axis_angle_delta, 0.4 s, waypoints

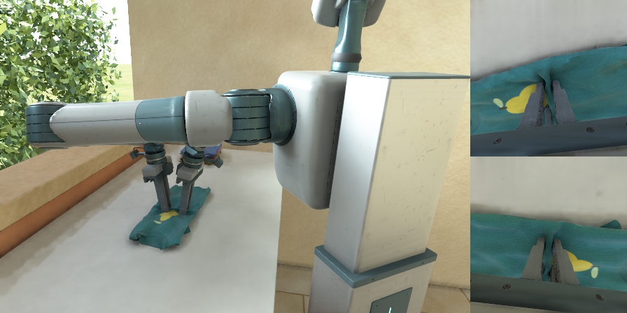R 422 285 818, 9 14 -99, -80 60 1, 17. L 456 339 818, -10 -14 -99, 80 -60 1, 17. Base. Camera -531 534 1339, 86 -39 -32, -40 -91 3

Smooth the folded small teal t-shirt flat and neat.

right position: 0.0 0.0 -0.3; rotation: -0.95 0.31 -0.02 0.2; gripper: 0.7
left position: 0.0 0.0 -0.3; gripper: 0.7
base: 0.0 0.0 0.0
